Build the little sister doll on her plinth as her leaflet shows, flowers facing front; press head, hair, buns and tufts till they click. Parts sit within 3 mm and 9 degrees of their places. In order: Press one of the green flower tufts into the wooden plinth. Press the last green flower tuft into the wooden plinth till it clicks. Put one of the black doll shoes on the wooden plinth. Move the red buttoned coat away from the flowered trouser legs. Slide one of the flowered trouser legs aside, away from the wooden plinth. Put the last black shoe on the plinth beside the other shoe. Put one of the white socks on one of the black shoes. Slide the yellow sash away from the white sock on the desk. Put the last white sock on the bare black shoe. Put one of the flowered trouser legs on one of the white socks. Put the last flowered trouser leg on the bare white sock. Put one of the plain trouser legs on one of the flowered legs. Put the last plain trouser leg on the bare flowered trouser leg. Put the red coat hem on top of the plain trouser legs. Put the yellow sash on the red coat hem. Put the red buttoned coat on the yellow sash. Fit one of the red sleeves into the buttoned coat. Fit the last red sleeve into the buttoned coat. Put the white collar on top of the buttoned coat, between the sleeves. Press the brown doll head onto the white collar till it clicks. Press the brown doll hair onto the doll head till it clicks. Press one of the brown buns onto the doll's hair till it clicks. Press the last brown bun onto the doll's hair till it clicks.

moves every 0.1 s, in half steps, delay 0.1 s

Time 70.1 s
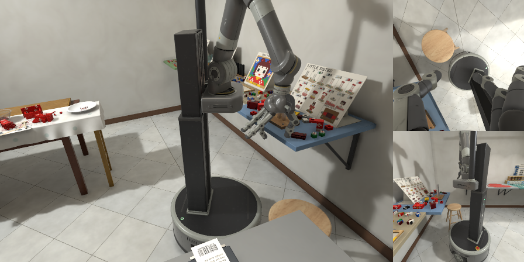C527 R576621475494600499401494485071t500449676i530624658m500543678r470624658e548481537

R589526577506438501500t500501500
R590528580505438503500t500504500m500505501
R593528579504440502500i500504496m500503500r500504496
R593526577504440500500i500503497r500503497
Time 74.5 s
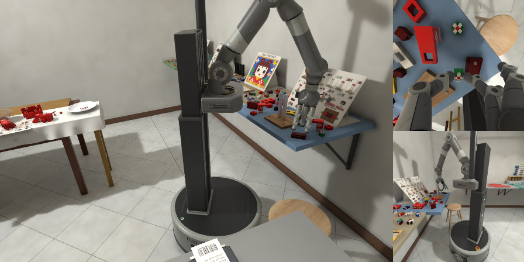C527 R630642546492600504448500415016t500479675i530595676m500519677r470601674e580492548

R437482565504570502500
R442498558504564502500r500497501
R454516549504552502500r500496501
R475526528503528504500
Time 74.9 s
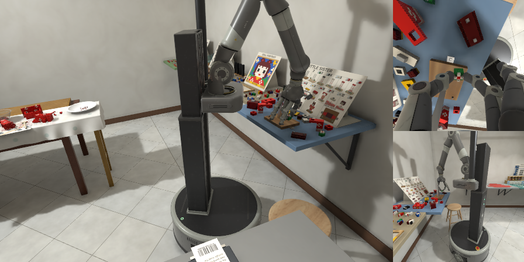C527 R616639561496599510412501452016t500479675i530594676m500519677r470598675e569486554

R491528509
R500516500502500501500
hold
hold
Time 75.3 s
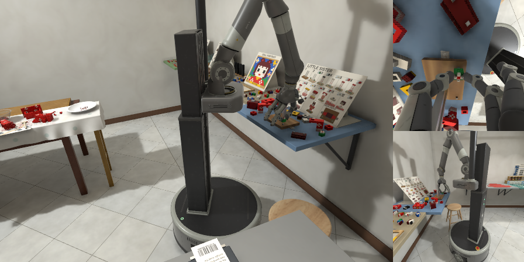C527 R613645564495599511407500464016t500479675i530594676m500519677r470594676e572487555

hold
R503508499499502502500
R504512497499504502500
R504516497
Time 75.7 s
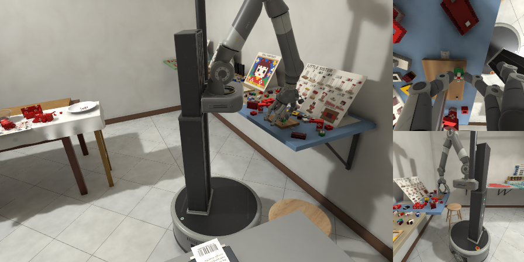C527 R613645564495599511406499465016t500479675i530594676m500519677r470594676e573488555

R500518500
R497516501
R498514499
R500514500
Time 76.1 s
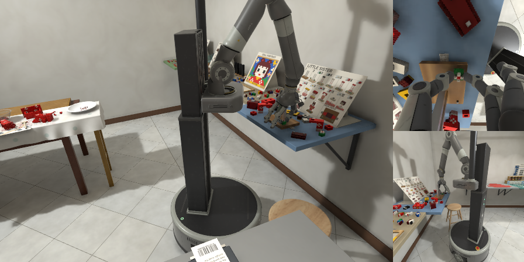C527 R613648564495599511406499466016t500479675i530594676m500519677r470594676e576490555

R502514501
R501516498
R501518498
R501518498
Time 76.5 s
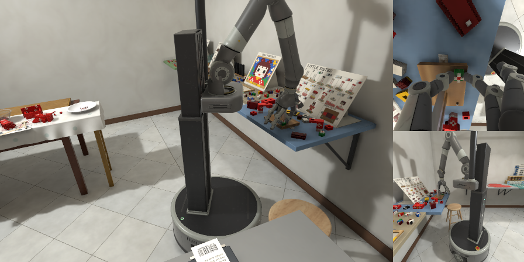C527 R613650564495599511406499466016t500480675i530594676m500519677r470594676e578491555

R501514498
R501504498
R501496498
R501490498
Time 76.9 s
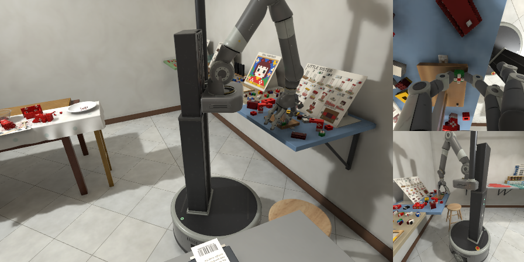C527 R613651564495599511406499466016t500480674i530594676m500520677r470594676e579491555

R501484498
R501484498
hold
hold
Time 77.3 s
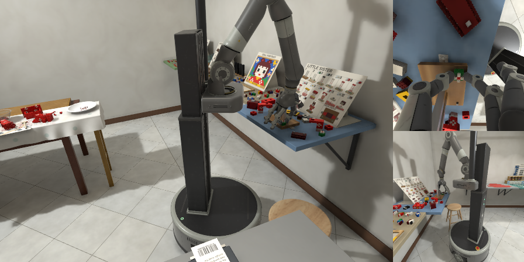C527 R613649564495599511406499466017t500479675i530594676m500520678r470594676e577490555

R500492500
Rt500516494m500475489
R500498500t500506498m500491497
R500502500t500499500m500501500
R500502500t500498500m500502500
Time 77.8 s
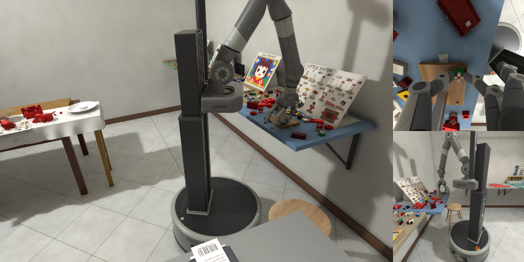C527 R613649564495599511406499466018t500479675i530594676m500520678r470594676e577490555

R500498500t500497500m500502500
R501484498t500496500m500503500
R503468495t500487500i500513493m500512499r500514493
R517452484502498501500t500480500i500517491m500519499r500520489
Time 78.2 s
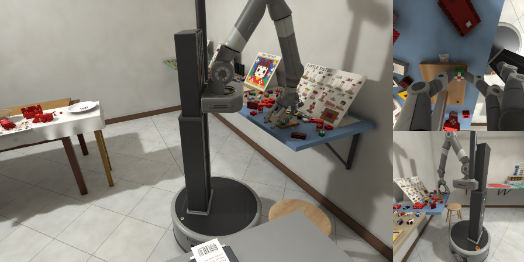C527 R613648564495599511406499466024t500476675i530594676m500524678r470594676e576489555

R537444471502496501500t500481500i500521488m500517500
R564450451504494502500i500514491r500514490
R585462437503492504500t500494500i500511492r500511492
R594476426503492504500i500509493r500509493e541524462
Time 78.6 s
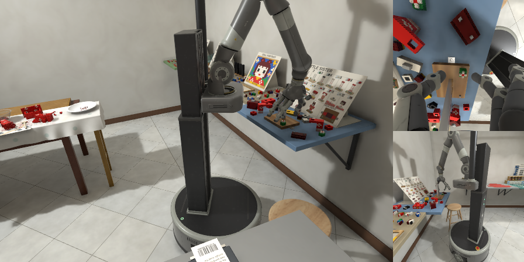C527 R621637558494599513407500463061t500457676i530615664m500542678r470615665e570486554

R592486423504494502500r500506495
R591500420504494500500
R589514423506492501500
R582534442510488503500
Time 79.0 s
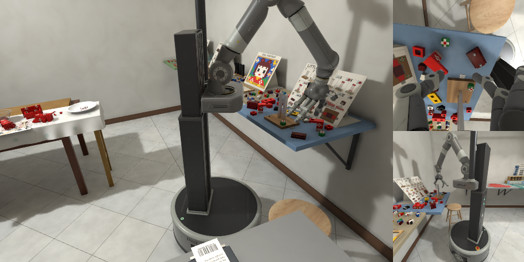C527 R641633541492599515409499458064t500455676i530624657m500543678r470624657e581493545

R568550462510486503500
R539550484506490501500
R512538499
R498520504
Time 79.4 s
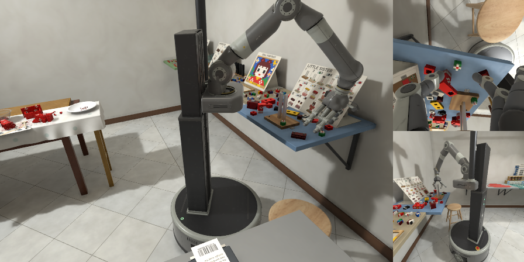C527 R656642532487597521414499450064t500455676i530624657m500543678r470625657e595507536

hold
R499500502501500498500
R501498503
hold
